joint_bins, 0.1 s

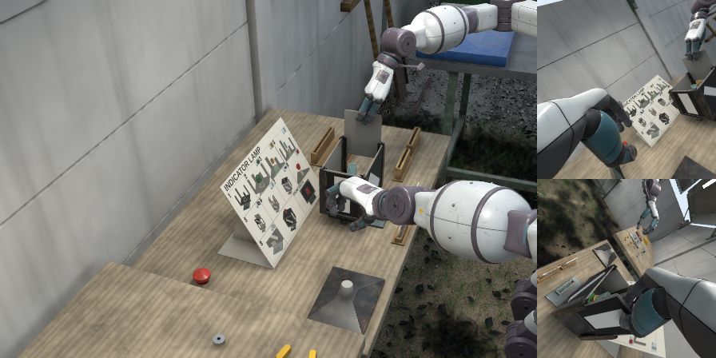R joints 86 58 -77 114 90 -46 -50, 650 -129 1054, 41 6 -91, -5 100 4, 0, tips 22 47 152, 34 67 154, 9 66 154. L joints 68 103 -73 130 60 -9 26, 529 409 1091, 38 -18 -91, -82 38 -42, 37, tips 22 -29 153, 34 -87 155, 9 -87 155. Torso joints 532. Base. Camera 170 1526 2029, 37 -73 -57, -91 -41 -6

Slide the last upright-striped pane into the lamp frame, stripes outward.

125 127 123 126 126 134 126 0 128 128 128 128 128 128 128 128 128 128 128 128 128 128 128 128 80 128 128 128 128 128 128 128 128 128 128 128 128 128
